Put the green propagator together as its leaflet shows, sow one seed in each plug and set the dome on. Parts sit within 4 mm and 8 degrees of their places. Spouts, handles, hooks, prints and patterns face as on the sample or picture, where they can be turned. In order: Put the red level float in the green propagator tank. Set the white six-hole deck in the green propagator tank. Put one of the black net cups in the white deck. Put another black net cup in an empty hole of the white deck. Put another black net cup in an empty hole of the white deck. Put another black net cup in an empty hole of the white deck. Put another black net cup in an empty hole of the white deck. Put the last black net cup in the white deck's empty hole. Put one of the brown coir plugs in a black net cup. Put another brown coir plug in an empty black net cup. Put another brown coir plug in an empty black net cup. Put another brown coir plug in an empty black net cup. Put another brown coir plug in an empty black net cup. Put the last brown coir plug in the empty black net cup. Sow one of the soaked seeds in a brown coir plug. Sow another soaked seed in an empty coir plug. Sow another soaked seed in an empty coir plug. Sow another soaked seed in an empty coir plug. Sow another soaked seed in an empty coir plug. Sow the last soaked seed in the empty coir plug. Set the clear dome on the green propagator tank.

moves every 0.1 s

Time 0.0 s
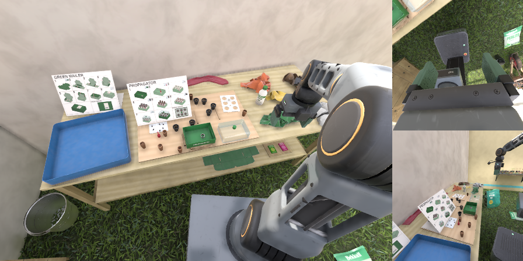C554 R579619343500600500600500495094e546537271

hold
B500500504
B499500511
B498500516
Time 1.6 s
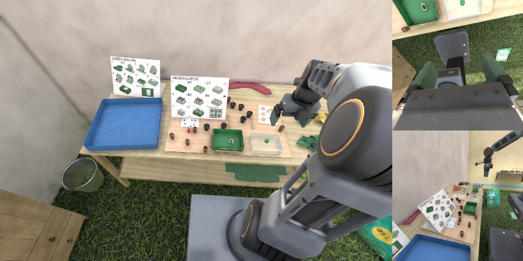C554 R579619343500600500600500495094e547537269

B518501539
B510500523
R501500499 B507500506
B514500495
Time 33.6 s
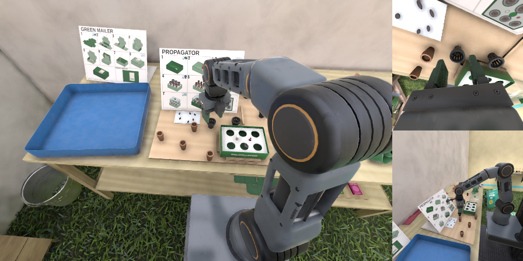C554 R512623353499600499590501544047e534538279

R501512500
R500514500
R500513499
R500510500
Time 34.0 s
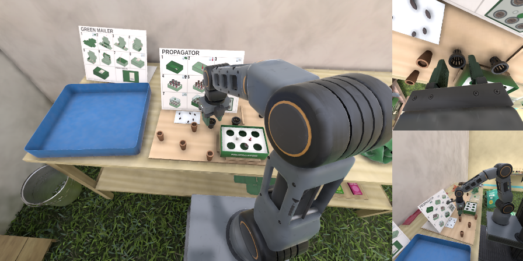C554 R512628353499600499590501544044e534539281

R500507500
hold
R500501500
R500500500500500499497
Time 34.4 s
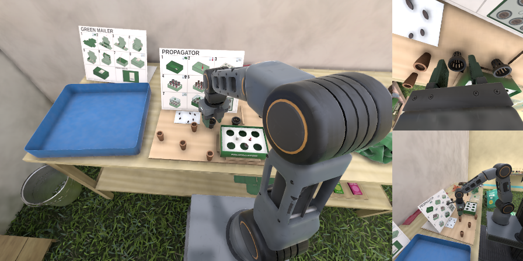C554 R512630353499600499590501544044e533539281

hold
R500500500500500500500
R500500500500500500497
hold
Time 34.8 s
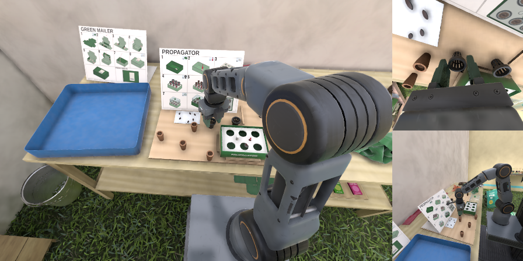C554 R512630353500600499590500544038e533539281

R500500500500500500497
hold
hold
R500500500500500500497
hold
R500500500500500500496
R500500500500500500508
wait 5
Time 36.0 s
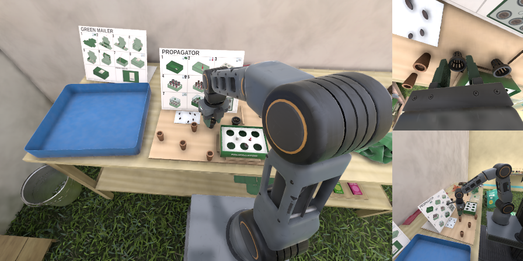C554 R512630353500600499590500544035e533539282

R500495500
R500489500
R500481499
R502474497500502500500
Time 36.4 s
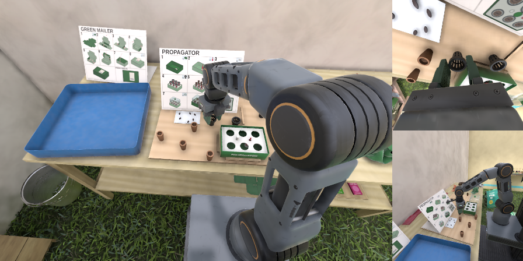C554 R512624353500600500590500544036e534538279

R507469489500506500500
R511468480500511500500
R514476474500514500500
R516487471499515500500
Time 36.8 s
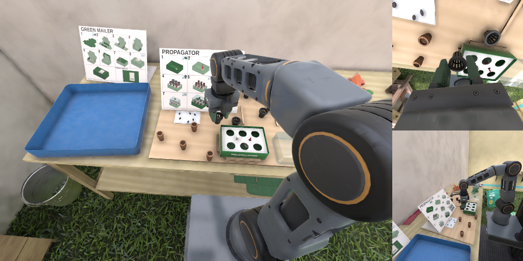C554 R517613344500600500596500528036e538536267

R517495470499516500500
R517499470500516500500
R516501472500515500500
R514503474499514500500
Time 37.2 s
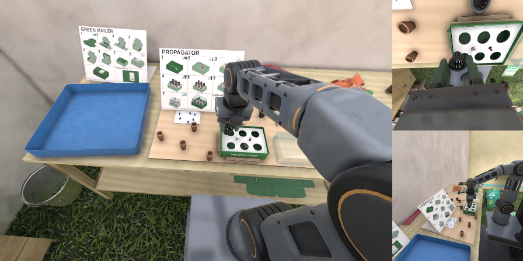C554 R524612333499600500600501508036e541535253

R512506478499511500500
R509508483500509499500
R505509491500505499500
R502509497500502500500
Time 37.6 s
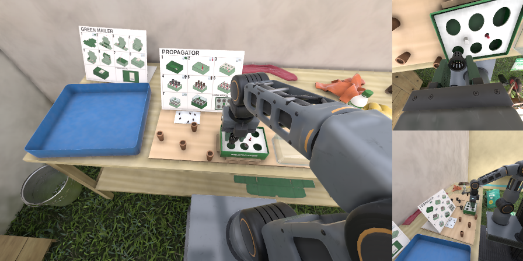C554 R528615325500600500600500494036e542536247

R501506499
hold
hold
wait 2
R500509500
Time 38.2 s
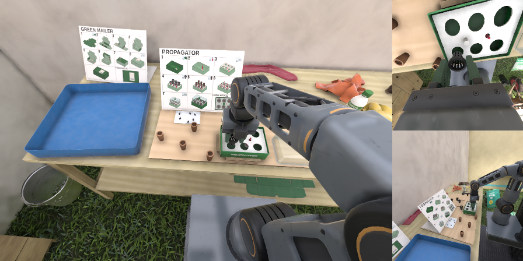C554 R528617325500600500600500494036e542536247

R499518500
R499521499
R500519499
R500515500
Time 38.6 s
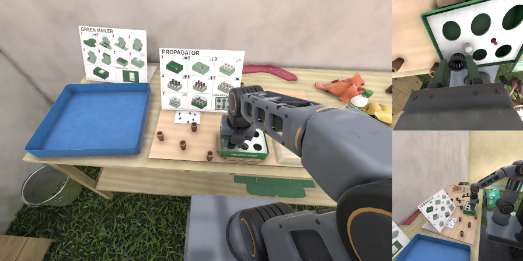C554 R528625325500600500600500494036e542536250

R500510500500500500510
R500505500500500500505
hold
hold
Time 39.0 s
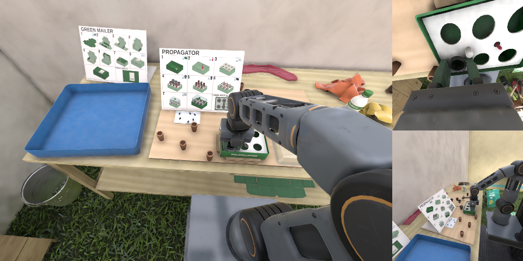C554 R528628324500600499600500494038e541536252

hold
hold
R500499500
R500494500
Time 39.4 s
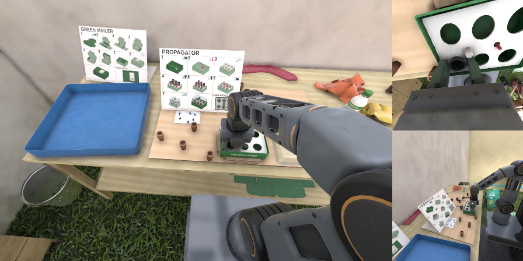C554 R528627324500600499600500494041e541536252

R500488501
R501481503
R503477507500500500506
R506477520
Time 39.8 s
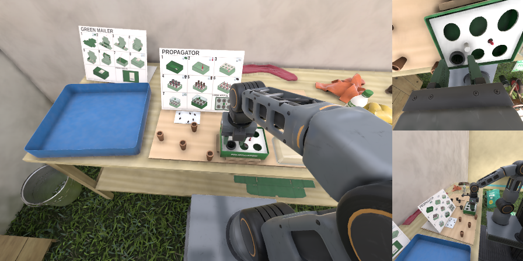C554 R528620326500600500600500494041e542536249

R510481533
R512489540
R513497542
R513504540
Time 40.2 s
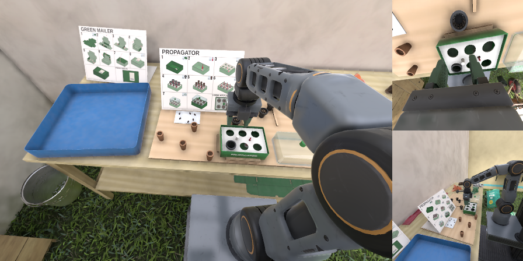C554 R533615342500600499600500494047e540535263

R511509535
R508513526
R505516518
R503515509
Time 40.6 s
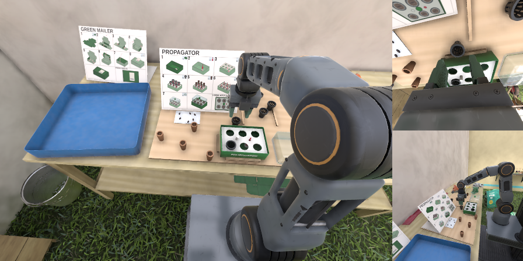C554 R537619353500600499600500494047e540537276

R501511503
R500506500
hold
hold
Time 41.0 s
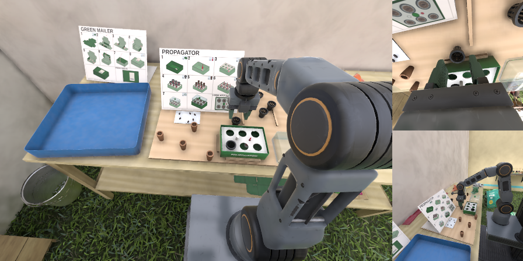C554 R537623355500600499600500494047e540538277

hold
hold
R500506500500500500497
R500512500500500500496
R500514500
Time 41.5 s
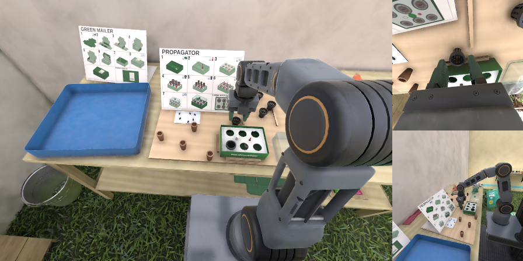C554 R537626355500600499600500494043e540538278

R500513499
R500510499
R500507500
hold
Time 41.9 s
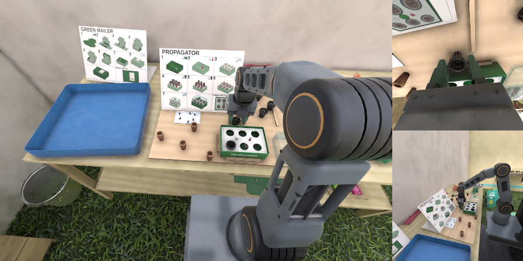C554 R537630354500600499600500494043e539538280

hold
R500500500500500500497
hold
hold
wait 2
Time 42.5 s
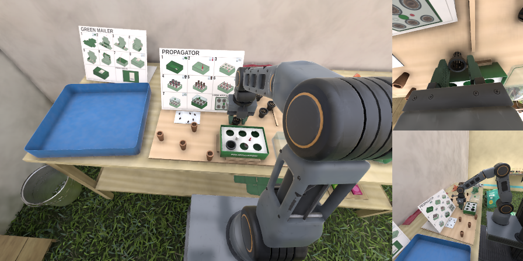C554 R537630355500600499600500494040e539539280

R500500500500500500497
hold
R500500500500500500497
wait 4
R500495500
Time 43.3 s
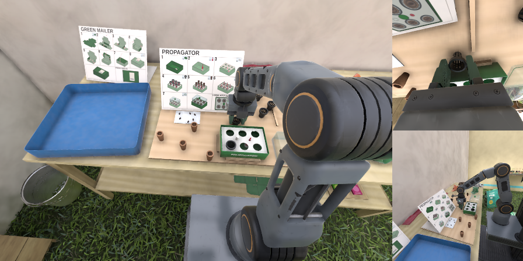C554 R537630355500600499600500494036e539539281

R500489500
R500480499
R502472496
R507467485
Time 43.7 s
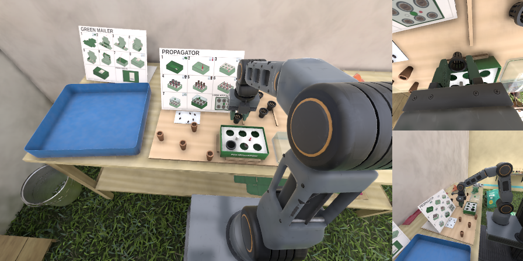C554 R537622354500600500600500494036e540537276

R512467474
R516477464
R518488459
R519497458
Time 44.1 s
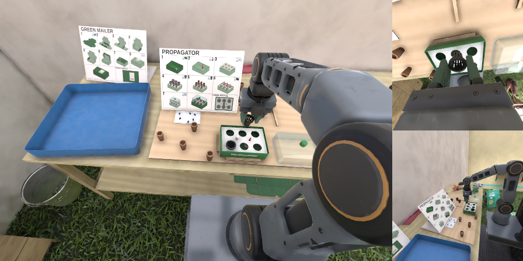C554 R543612342500600500600500494036e540535259

R518502459
R514506466
R511509474
R507511485
